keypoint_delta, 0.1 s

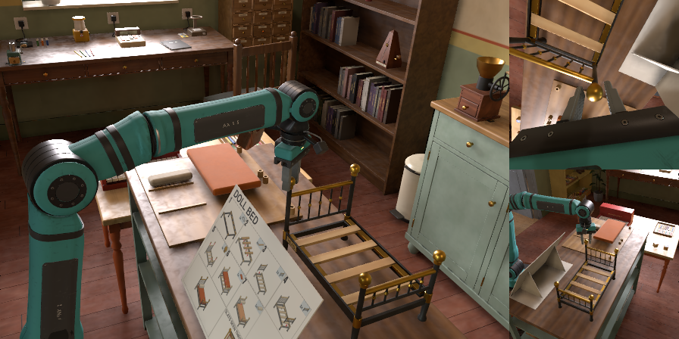R 113 650 1085, 0 100 1, -52 0 -86, 36. Base. Camera 889, 2 49 87, 100 -3 0

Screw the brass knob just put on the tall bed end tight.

R500500500482500469519500530 B500500500
